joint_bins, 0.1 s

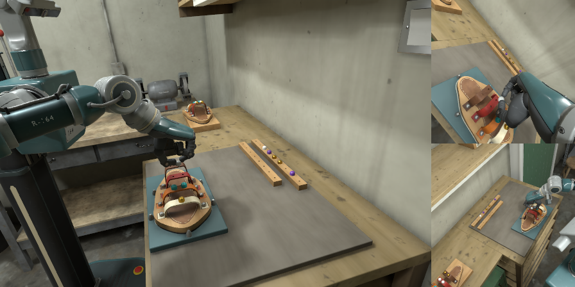R joints 125 80 -116 123 92 -57 11, 463 -233 120, 2 0 -100, 84 54 1, 3, tips 18 33 107, 19 56 109, 6 45 63, -10 43 57, -22 42 51. Torso joints 611. Base. Camera 560 -780 415, -1 91 -41, 100 -2 -8

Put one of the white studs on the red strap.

126 131 127 130 125 129 128 0 128 128 128 128 128 128 128 128 128 128 128 128 128 128 128 128 128 128 128
